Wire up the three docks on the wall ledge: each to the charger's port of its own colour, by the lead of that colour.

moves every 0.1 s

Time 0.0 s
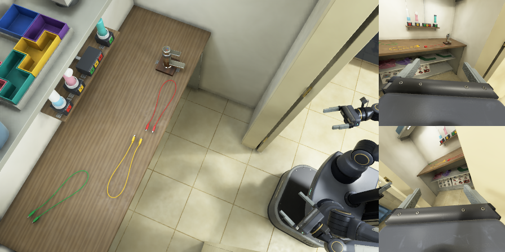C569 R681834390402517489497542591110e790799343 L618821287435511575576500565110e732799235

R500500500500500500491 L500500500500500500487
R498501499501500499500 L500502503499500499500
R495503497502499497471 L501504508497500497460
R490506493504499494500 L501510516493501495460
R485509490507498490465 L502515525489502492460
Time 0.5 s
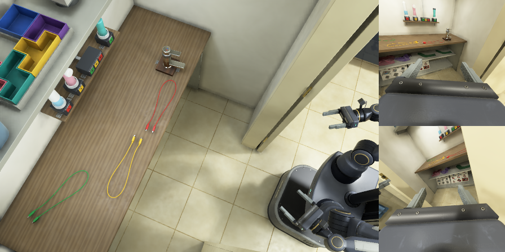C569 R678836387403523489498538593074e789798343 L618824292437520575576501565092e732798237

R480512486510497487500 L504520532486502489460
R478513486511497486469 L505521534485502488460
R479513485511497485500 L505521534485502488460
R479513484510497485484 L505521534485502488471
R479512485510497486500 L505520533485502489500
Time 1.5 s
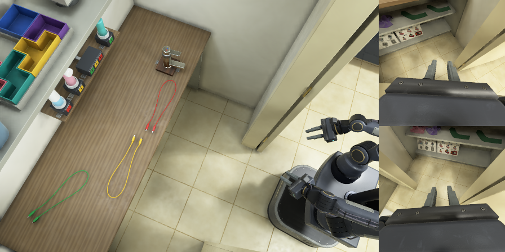C569 R658849373428569497498502600026e770788344 L622842320456568558580500560027e718787256

R495503495503498496500
hold
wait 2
L500500500
hold
R500498500 L500498500
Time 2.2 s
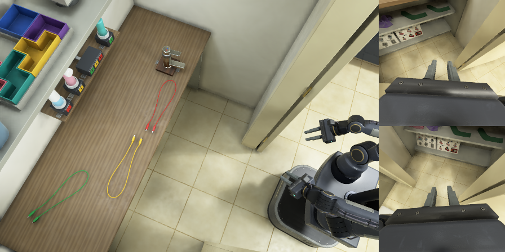C569 R657849372429571498497500600026e768788344 L622842320456568559580500560027e718787256

R500494500e500495499 L501494500e501495501
R500489500e500488499 L501489500e501488501
R500484500e500482500 L500484500e500482500
R501479500e500480500 L500479500e500479500
R501475500e501479498 L500475500e501479501
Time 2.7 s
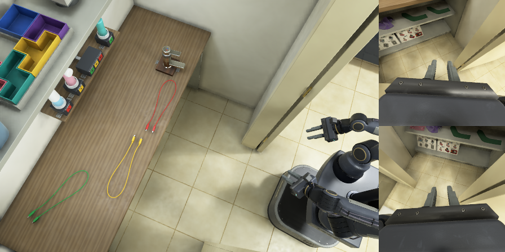C569 R657843372429571498497500600026e768781344 L622835320456568559580500560027e718780256

R500472500e501479497 L500472500e502479501
R500476499e500480499 L500476499e501480501
R500478499e500480500 L501479500e500480500
R500480500e500479500 L501481500e500479500
R500480500e500479500 L500480500e499479500
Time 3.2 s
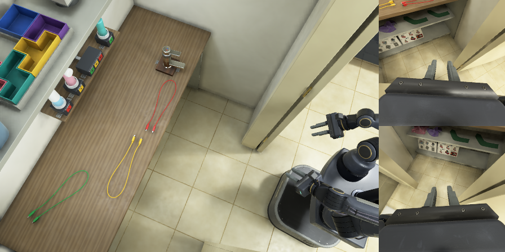C569 R657830372429571498497500600026e768770343 L622822320456568559580500560027e719769257

R500479500e500479500 L500478500e500479500
R501480500e500480500 L501480500e500480500
R501480500e500479501 L501480500e500479500
R500480500e500479501 L500480500e499479500
R500478500e500479500 L500478500e499479500
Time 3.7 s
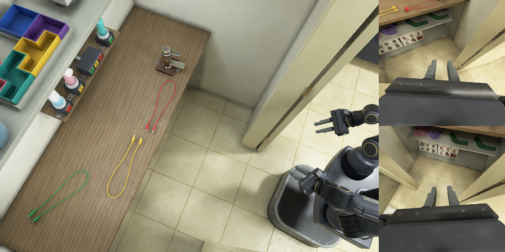C569 R657819372429571498497500600026e768759343 L622811320456568559580500560027e719758257

R500480500e500480500 L500480499e500480499
R501480500e500480500 L500480499e500480500
R501480500e500480500 L500480500e500479500
R500479500e500479500 L501479500e500479500
R500479499e500479500 L501479500e500479500
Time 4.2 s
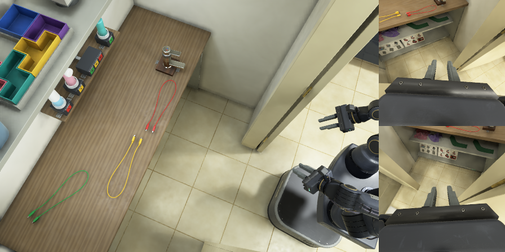C569 R657808372429571498497500600026e768748343 L622800320456568559580500560027e719747257

R500479499e500478500 L500478500e500478500
R500479500e500479500 L500479500e499479500
R500480500e500479501 L500480500e499479500
R501485500e500479503 L501485500e498479499
R501489500e500483503 L501489500e498483499
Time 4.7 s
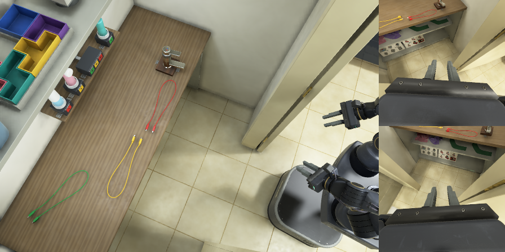C569 R657798372429571498497500600026e768737344 L622790320456568559580500560027e719736257

Re500493501
hold
hold
hold
hold
hold
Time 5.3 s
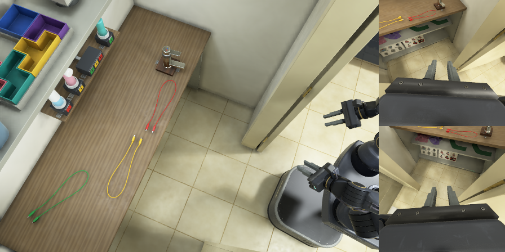C569 R657797372429571498497500600026e768735344 L622789320456568559580500560027e718734256

B502501500
B507502500
B513503500
B520504500
B525506500
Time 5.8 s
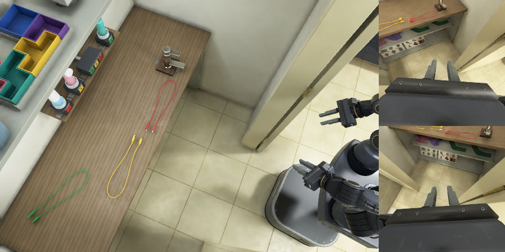C569 R651796374429570498497500600026e763735345 L616789322456568559580500560027e713734258

B530508500
B535509500
B540510500
B545511500
B550512500
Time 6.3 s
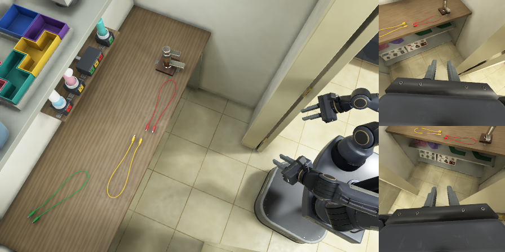C569 R630796379429570498497500600026e744735350 L595789327456568559580500560027e694734263

B554513500
B557514500
B560515500
B563515501
B567516501
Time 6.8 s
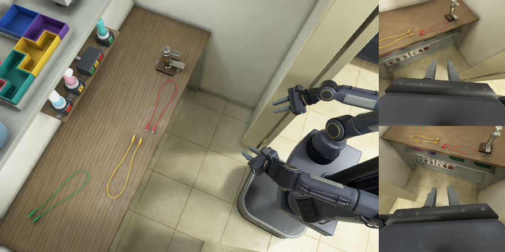C569 R598796387429570497496500600026e713735358 L563789335456568559580500560027e663734271

B568517500
B571517500
B572518500
B573518500
B574518500
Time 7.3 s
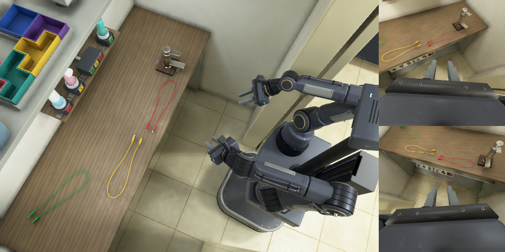C569 R560797397429571497497500600026e675735368 L525789345456568559580500560027e626734280

B574518500
B574518500
B573518500
L499500500 B570517500
B569517500
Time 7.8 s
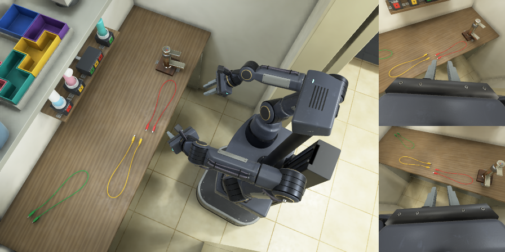C569 R522797407429571497497500600026e637735378 L487789355456568559580500560027e587734290

B567517501
B564516501
B560514500
B557513500
B554513500
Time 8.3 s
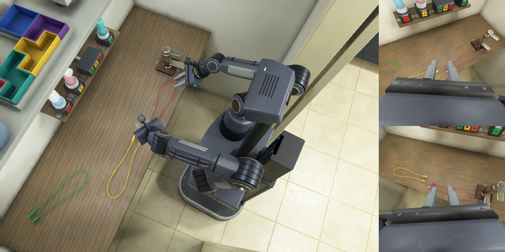C569 R489797415429571497496500600026e603735387 L454789364456568559580500560027e554734299

B550513500
B545511500
B540510500
B536509500
B529507500
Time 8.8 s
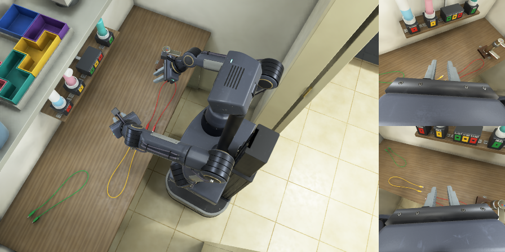C569 R467797421429571497496500600026e580735393 L432789369456568559580500560027e530734305

B524506500
B518505500
B513503500
B507501500
hold
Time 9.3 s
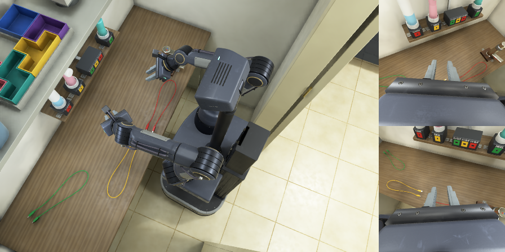C569 R460797423429571497496500600026e571735395 L425789371456568559580500560027e522734307

hold
hold
hold
hold
R500507498500499500500
R501515495500497500500
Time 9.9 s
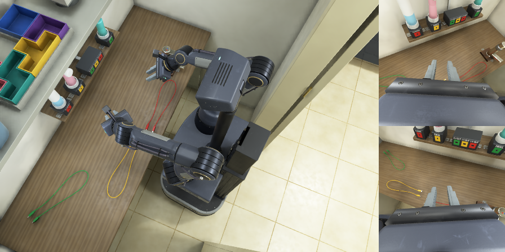C569 R460797423429571497496500600026e571735396 L425789371456568559580500560027e522734307

R502523492499491500500
R502527491499485500500
R502529490499482500500
R502528490499481500500
R503528489499481501500
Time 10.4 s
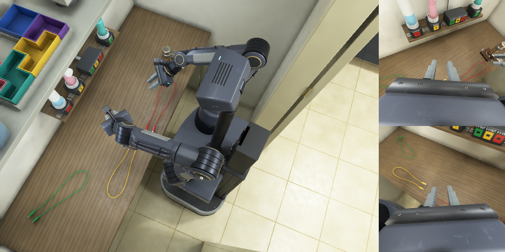C569 R461811418433570478470502596026e568733416 L425789371456568559580500560027e522734307

R503528489499481501500
R503529489500481500500
R503529489500481500500
R503531488501480500500
R503531488501481500500
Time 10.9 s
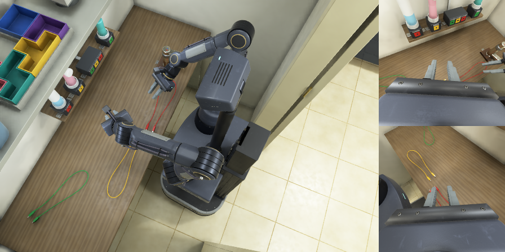C569 R463827412444570455439502579026e555735437 L425789371456568559580500560027e522734307

R503532488501481500500
R503533487501481500500
R503535485502481500500
R502536484502481500500
R502537483503481500500
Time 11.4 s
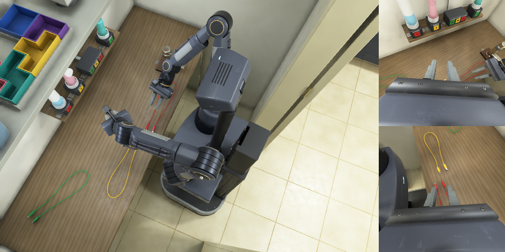C569 R464846405463571440415500553026e535746457 L425789371456568559580500560027e522734307

R502538483504482499500
R501540482504483498500
R500539481504485498500
R499530485503491499500
R499520490502496500500
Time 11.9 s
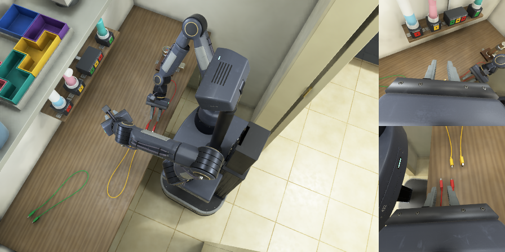C569 R464866396482575437404500528026e511759463 L425789371456568559580500560027e522734307

R500509496
R501503499500500500500
hold
hold
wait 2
R501499499
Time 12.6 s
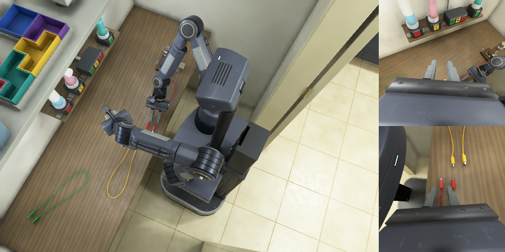C569 R464868395482575437404500527026e509761464 L425789371456568559580500560027e522734307

R501498499
hold
R501499499
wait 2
R500503497
R500508494
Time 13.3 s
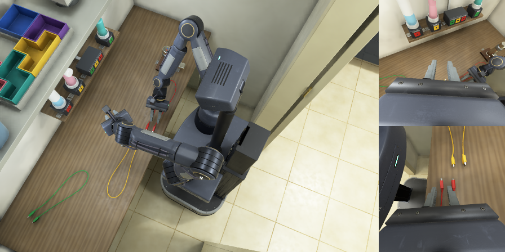C569 R464868394482575437404500527026e508762464 L425789371456568559580500560027e522734307

R499514491
R498518488
R497518488
R497514490
R499510493
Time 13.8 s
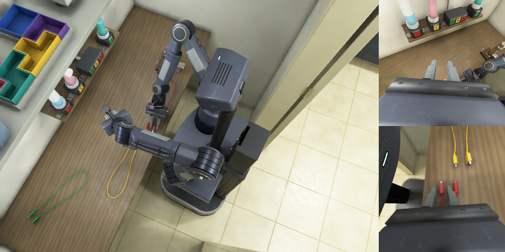C569 R462877389482575437404500527026e500770465 L425789371456568559580500560027e522734307

R500505496
hold
R500500499
R501500499500500500473
hold
hold
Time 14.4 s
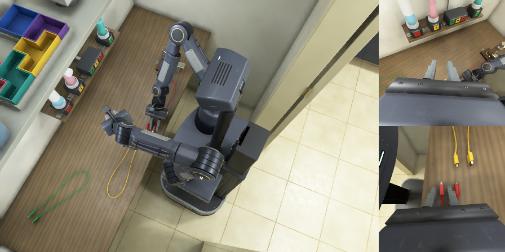C569 R462879388482575437404500527026e498772465 L425789371456568559580500560027e522734307

hold
hold
hold
R500498500
R501492501
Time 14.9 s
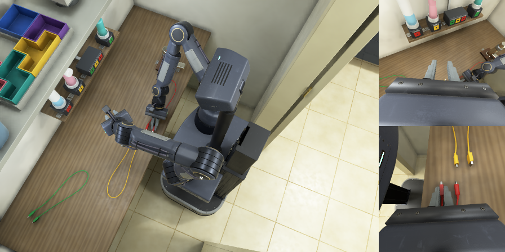C569 R462878388482575437404500527009e498772465 L425789371456568559580500560027e522734307

R500485503501500501500
R493481511504503503500
R485480519507507506500
R482484521509510508500
R483488519511511509500
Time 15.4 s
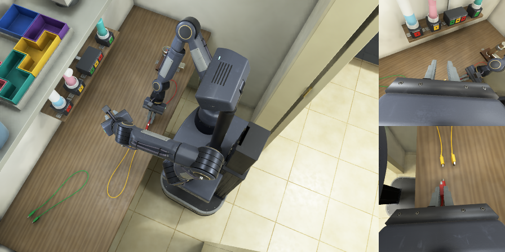C569 R456869396469579448408488536009e506761461 L425789371456568559580500560027e522734307

R485490517512511510500
R486490517512512510500
R486489517511512509500
R486489517511512508500
R485488518512513508500e497484477
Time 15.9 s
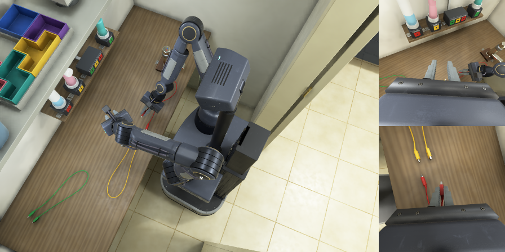C569 R448864405447580474421464550009e509753454 L425789371456568559580500560027e522734307

R486488518512513509500e496485475
R486488518512513508500e495488477
R487487519512513508500e494490478
R487486520512513507500
R487486519512513507500
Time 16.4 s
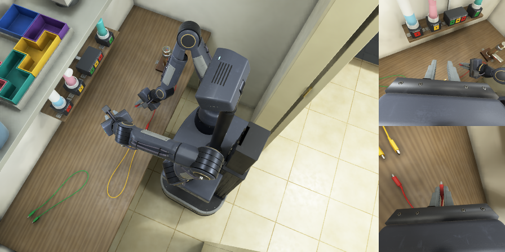C569 R440857415433574505441442557009e506747442 L425789371456568559580500560027e522734307

R486486519512513507500
R487486519512513507500
R487484520512514507500
R487484520512513506500
R487484520512513505500
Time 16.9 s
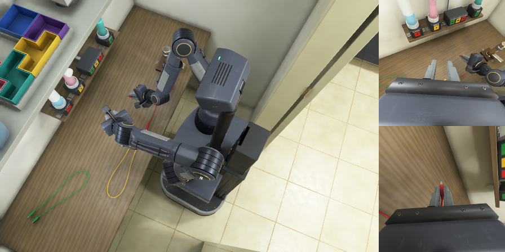C569 R432849426429561536463424554009e501746432 L425789371456568559580500560027e522734307

R487483520512514506500
R488483519512513505500
R488482520513513505500
R488481521513513505500
R488481520513513504500
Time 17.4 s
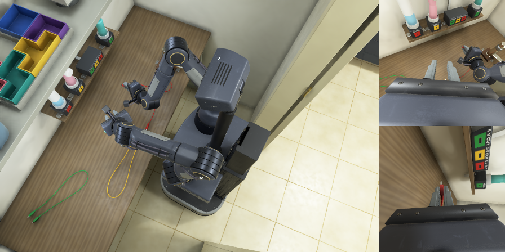C569 R425840437437543565483411542009e494748424 L425789371456568559580500560027e522734307

R488481520513513504500
R488480519514513504500
R488480520514513503500
R488479519514512502500
R488479520514512502500
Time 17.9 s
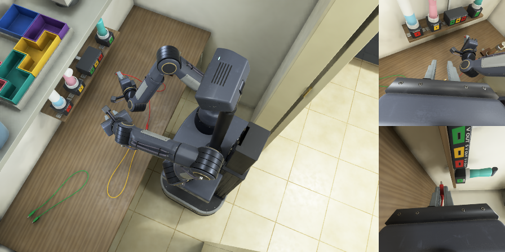C569 R417830447453521586495402521009e486753417 L425789371456568559580500560027e522734307

R487478520515512502500
R484477520514511502500
R482477521513509502500
R484483517509506501500
R487490511
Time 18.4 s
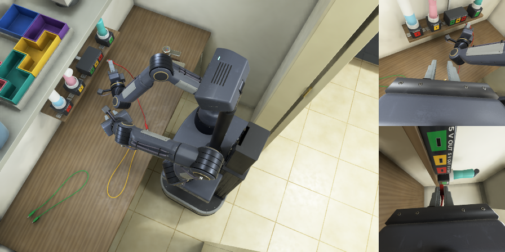C569 R408820457467501595500400500009e478761413 L425789371456568559580500560027e522734307

R493495505
R499498502
hold
hold
hold
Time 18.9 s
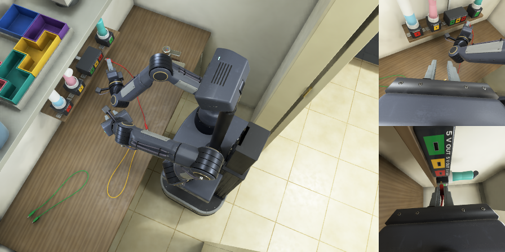C569 R407819458467500594500400500009e478761413 L425789371456568559580500560027e522734307

hold
hold
hold
hold
R497499501
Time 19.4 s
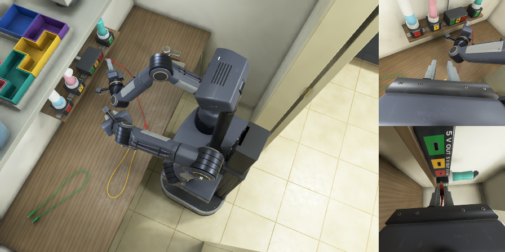C569 R407819458467500594500400500009e478761413 L425789371456568559580500560027e522734307

R493499503
R490500505501501500500
R489500505
R490499505
R492499504
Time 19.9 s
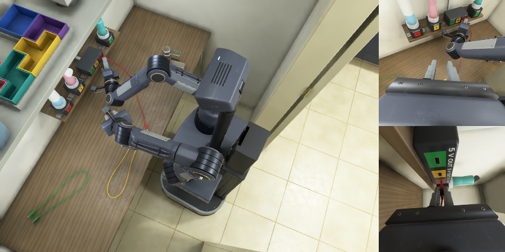C569 R401820460468500595500400500009e475765413 L425789371456568559580500560027e522734307

R493499503500499500500
R492499503500498500500
R490499504500497500500
R488499505500496500500
R488499506
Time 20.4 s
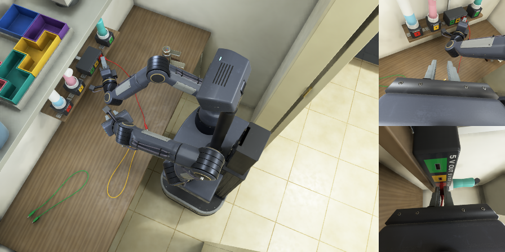C569 R399820461467500595499400500009e474766414 L425789371456568559580500560027e522734307

R490499505500496500500
R490499505
R491499504
R496499502500498501500
R501499499500500501500
R502499499
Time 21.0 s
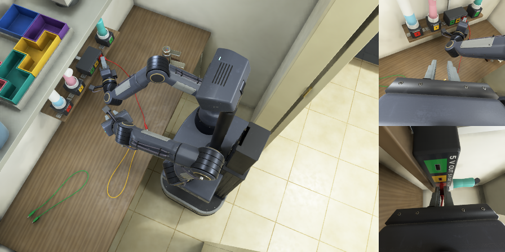C569 R399820461468500595500400500009e474766414 L425789371456568559580500560027e522734307

hold
hold
R501499499500500500511
hold
hold
hold
